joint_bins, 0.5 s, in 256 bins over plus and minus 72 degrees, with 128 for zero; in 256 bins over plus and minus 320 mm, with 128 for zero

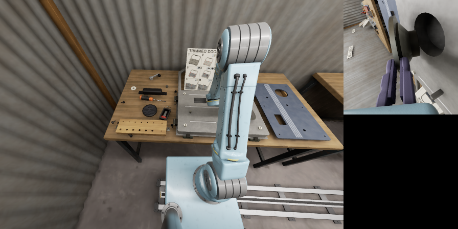R joints -6 32 -15 134 -103 67 55, 415 -214 140, -4 -90 -43, 1 43 -90, 7. Torso joints 488. Base. Head 0 55. Camera 12 184 664, 57 0 -82, 0 -100 0

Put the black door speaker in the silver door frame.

129 136 130 128 124 126 139 78 128 128 128 128 128 128
